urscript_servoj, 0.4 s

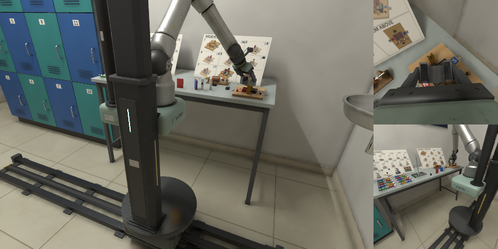R joints 1 35 -38 117 -58 -17 -108, 545 -326 846, 55 -38 -75, -57 -82 0, 80. Torso joints 428. Base. Camera -733 -447 1141, 83 33 -44, 38 -92 2
servoj([0.0243, 0.6178, -0.6616, 2.0337, -1.0155, -0.3006, -1.8842])
rq_move(70)
set_torso([0.428])
set_base([0.000, 0.000, 0.0000])

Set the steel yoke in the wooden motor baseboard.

servoj([0.0378, 0.5917, -0.6449, 2.0319, -1.0520, -0.2801, -1.8626])
rq_move(94)
